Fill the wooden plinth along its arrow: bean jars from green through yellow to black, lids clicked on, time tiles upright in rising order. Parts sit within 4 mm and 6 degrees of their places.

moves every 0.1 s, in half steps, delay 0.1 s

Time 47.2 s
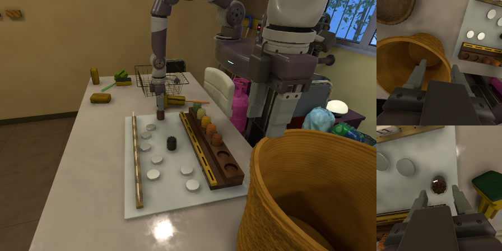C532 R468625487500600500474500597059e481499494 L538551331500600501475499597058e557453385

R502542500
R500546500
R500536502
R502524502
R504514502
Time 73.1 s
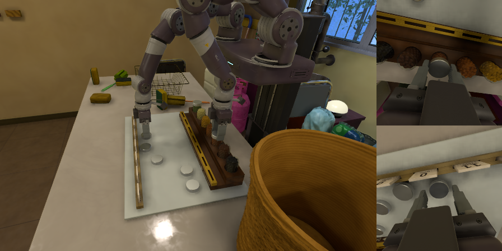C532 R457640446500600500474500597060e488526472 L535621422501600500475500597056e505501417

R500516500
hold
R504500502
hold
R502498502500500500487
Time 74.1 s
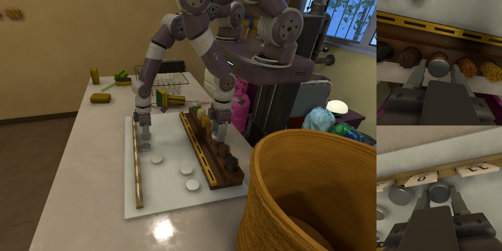C532 R457642446500600499474501597048e488528472 L535620422501600500475500597059e505501416

R513442506500500500490 L489450491
R531420514 L466460466
R552412522 L441480440
R571424531 L428500427
R584440538 L425516424
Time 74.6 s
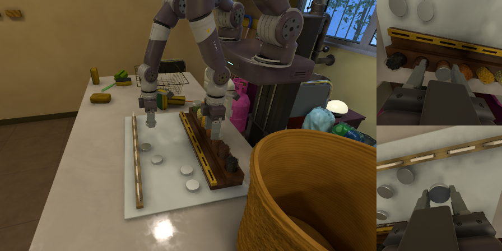C532 R465625450499600498474501597047e491509473 L525613412500600501475500597059e509489408

R594456542 L426532429
R599466544 L431548435
R601478546 L446564449
R603486549 L462576463
R603492549e536478488 L480570479
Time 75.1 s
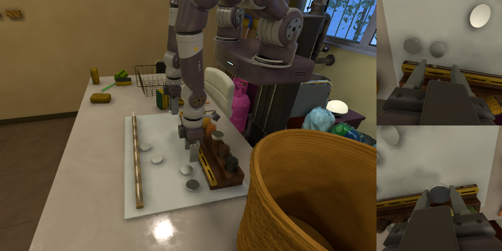C532 R491615461499600499474501597047e501491474 L508627395501600501475499597059e508497395

R603494547e533486480 L493556493e495538495
R597498544 L498532502
R592502541
R571510533
R548514522
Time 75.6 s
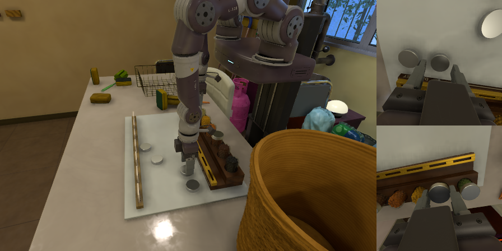C532 R516615473499600500474500597047e512487469 L506637393501600501475500597059e507509393

R523510513
R507504507
hold
R502498502
hold
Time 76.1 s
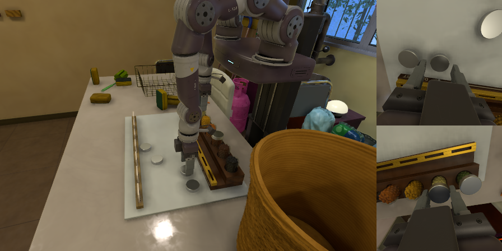C532 R521617474500600499474501597047e515490467 L505637393501600500475500597059e507509393

hold
hold
R502500502 L502498502
hold
hold
hold
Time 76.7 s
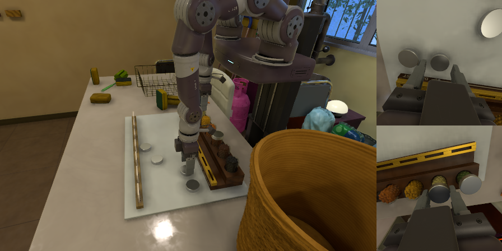C532 R521617474500600499474501597047e515490467 L506637393501600500475500597059e507509393

R502504502
R502508502
R502512502
R502516502
R502518502
R502520502
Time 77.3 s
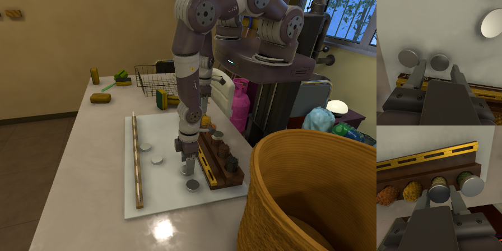C532 R521620474500600499474501597047e515494466 L506637393501600500475500597059e507509393

R502520502
R502524502
R502526502 L500498502
hold
R502514502
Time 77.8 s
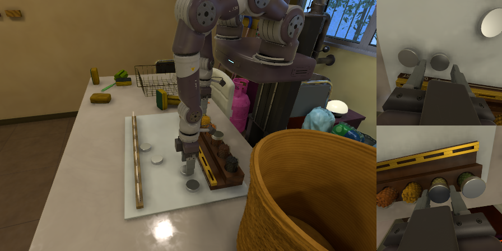C532 R521621474500600500474500597047e515494466 L506637393500600500475500597059e506509394

R502502502
R502496502
R502494502
hold
hold
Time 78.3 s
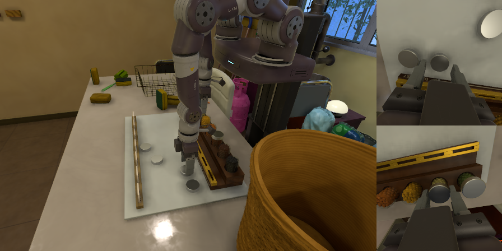C532 R521620474500600499474501597047e515494466 L506637393501600500475500597059e507509394

hold
hold
R500502502 L500516504
R502504502500500500512 L498532504
R502504502 L498528502
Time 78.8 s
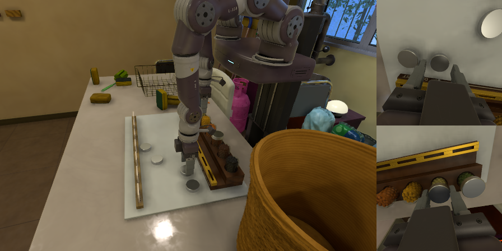C532 R521621474500600499474501597047e515494466 L506639393501600500475500597059e506513394

L500516502
hold
hold
L502498502500500500487
hold
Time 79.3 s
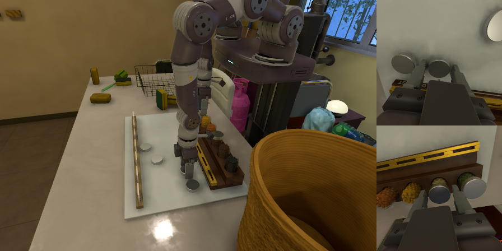C532 R521621474500600500474500597059e515495466 L505643393501600500475500597058e506515394

hold
L502498502
hold
R502498502e505498509
hold
hold
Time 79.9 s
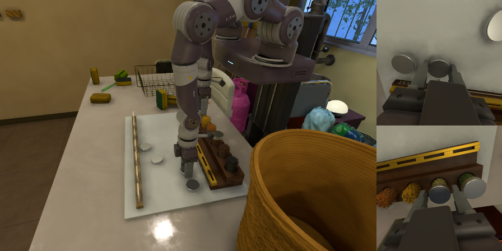C532 R521621474500600499474501597059e515494467 L505643393501600501475500597048e506515394

hold
R500496502 L502496502500500500490
R498476504 L504474502500500500490
R489454507 L506448503498500500490
R462448514 L515424508
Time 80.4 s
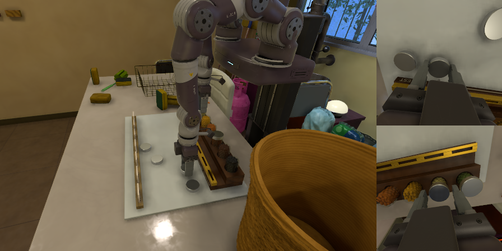C532 R519616475500600499474501597059e515489469 L506637393501600500475500597047e507509394

R433452522 L529412514500500500500
R414462528 L546416518
R406472529 L564426522
R402480526e474488533 L579446528e519452492
R402484526 L591464531
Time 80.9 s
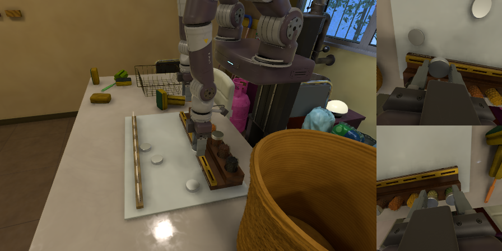C532 R496607481500600499474501597059e502480485 L519616398500600500475500597047e513489394

R406486525 L591484529
R411490523 L587496529
R431496522 L568506524
R451502518 L546514518
R473504509 L523510509
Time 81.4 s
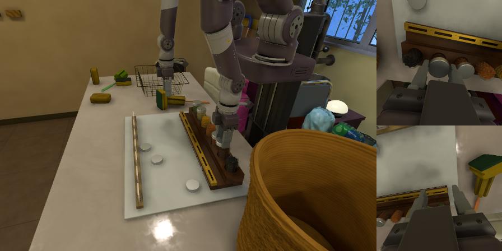C532 R477605486500600499474501597059e494480494 L538616404500600500475500597047e517492390

hold
Re557524525 Le500500498
hold
hold
hold
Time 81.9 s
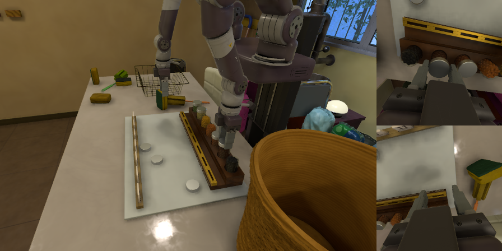C532 R475605487500600499474501597059e500484498 L540616405500600500475500597047e517495389

R500500502
hold
hold
L504500500
L504500500
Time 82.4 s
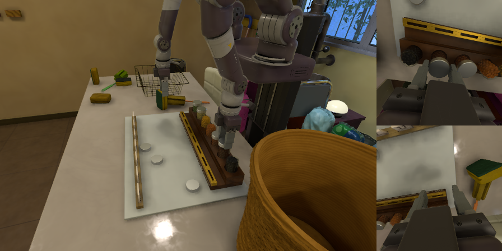C532 R474606487500600499474501597059e500484498 L540617404501600500475500597047e517495389

hold
hold
hold
L502504502
L502508502
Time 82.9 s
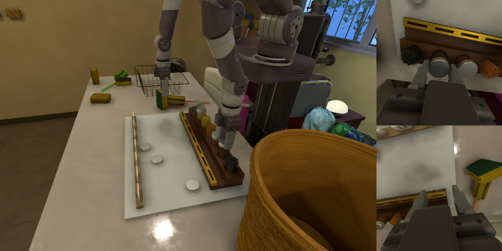C532 R474605487500600499474501597059e499484498 L540617404501600500475500597047e517496388

L502512502
L502516500
L502518500
L502518502
L502518502
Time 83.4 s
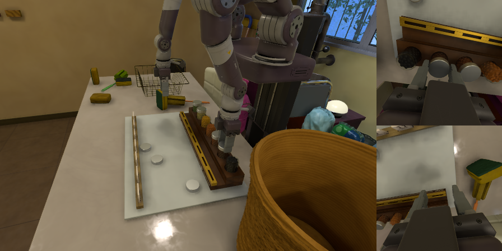C532 R475605487500600499474501597059e499484498 L540621404501600500475500597047e517499388

L502522502
L500524502
hold
L500512502
L502500502
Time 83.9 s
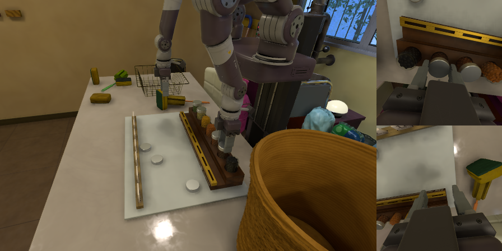C532 R475606487500600499474501597059e499484498 L540621404500600500475500597047e516500388

L502494502
L502492502
hold
hold
hold
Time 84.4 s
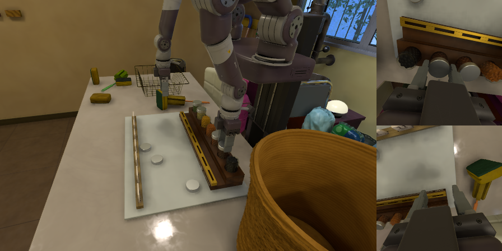C532 R474605487500600499474501597059e500484498 L540620405500600500475500597047e517499388

hold
L500502500
L500506500500500500511
hold
hold
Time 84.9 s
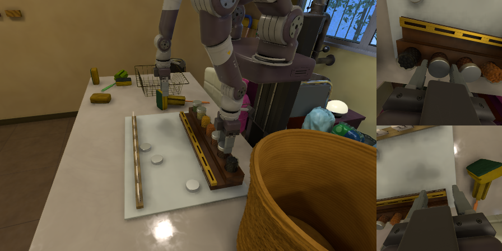C532 R474605487500600499474500597059e500484498 L539621404501600500475500597058e517500388

hold
L502494502
L496472503
L483454506
L450464516
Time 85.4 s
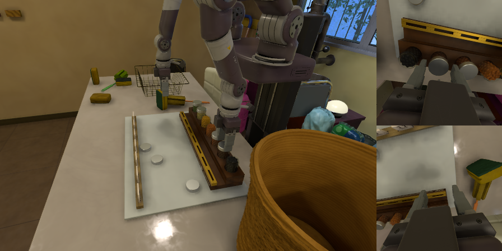C532 R474605486500600500474500597059e499484498 L538616405500600500475500597058e516493391

L414482526
L398496530
L394502529
L396504528
R504498500 L396504528
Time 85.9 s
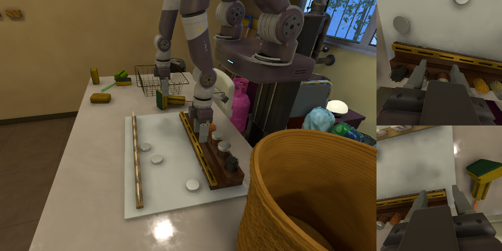C532 R474606487500600499474501597059e499484498 L511614412501600499474501597058e507487411

L396508528
L396512528
L398516526
L396520526
L398528528
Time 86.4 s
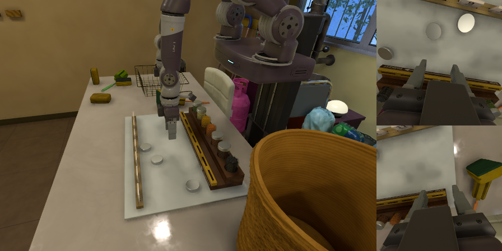C532 R474605487500600499474500597059e500484498 L483619419502600499475501597058e500493421

L404538527
L417550522
L429560520
L456558513
L479550506
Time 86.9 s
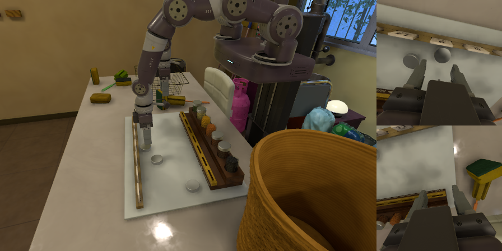C532 R474606487500600499474501597059e500484499 L462633424502600499475501597058e494514426

L494530501
L502510500
hold
hold
L500516502
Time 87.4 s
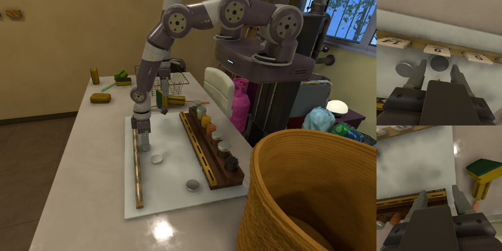C532 R475605487500600499474501597059e500484499 L461637425501600500475501597058e494518426

L500534502
L500528502
L502514500
L502506500
hold
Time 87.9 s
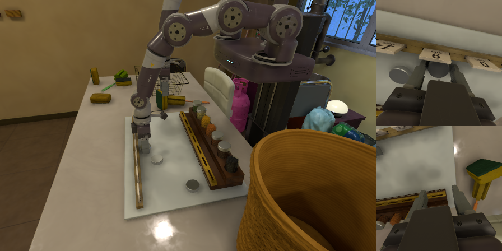C532 R474606487500600499474501597059e500484499 L460643425501600500475501597058e494524426

hold
L504498500500500500488
hold
L502498500
hold
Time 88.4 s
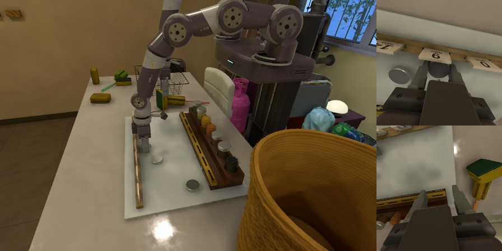C532 R474606487500600499474501597059e500484498 L461643425501600500475501597048e494524426

L502494500500500500490
L506472501500500500490
L511448505500500500490
L529430514
L546424522
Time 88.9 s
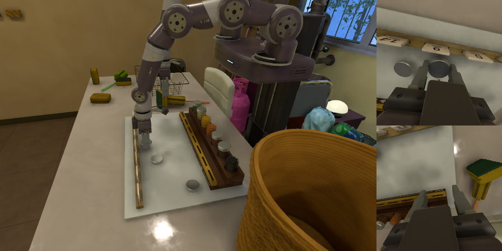C532 R474606487500600499474501597059e500484498 L463633426500600500474500597047e494513427

L561432530
L574444537
L582458540
L588466543
L589474543
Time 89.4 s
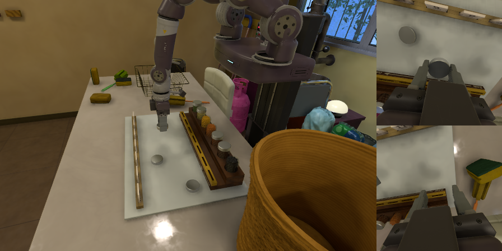C532 R475606487500600499474501597059e500484499 L481620435500600499475501597047e499496433

L589482543
L589486545
L591490545500500500500
L595494544
L593494544
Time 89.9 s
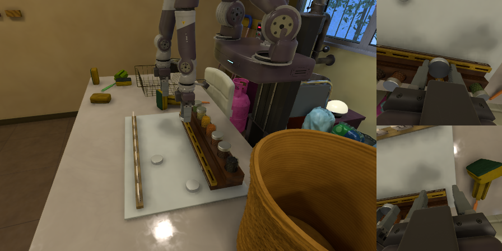C532 R474606487500600499474501597059e500484498 L507616448500600499474501597047e507488448

L586496543
L576498537
L559506527
L540512519
L521508509
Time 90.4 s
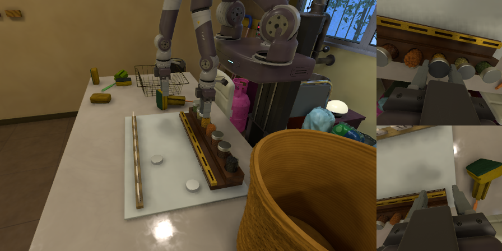C532 R475605487500600499474501597059e499484498 L525616456500600499474501597047e515490463

hold
hold
hold
L502506500
L502510500
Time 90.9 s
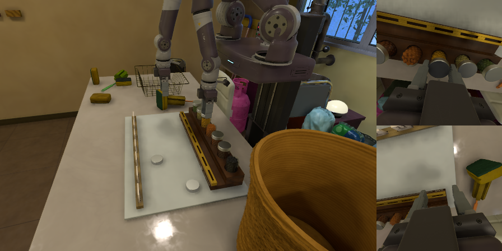C532 R474605487500600499474501597059e499484498 L526617456501600499474501597047e515491463

L502514500
L502516498
L502518498
L502518500
L502520500
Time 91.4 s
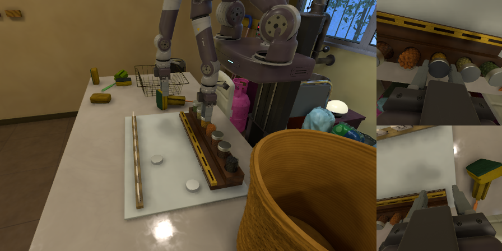C532 R474605487500600499474501597059e499484498 L526621456501600499474501597047e514495464

L502522498
L502524498
Le489526511
L502512498
L502500498
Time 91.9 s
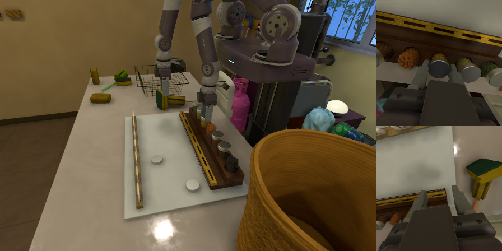C532 R475606487500600499474501597059e499484498 L526621456501600499475501597047e513495464

L502494498
L502492500
hold
hold
hold
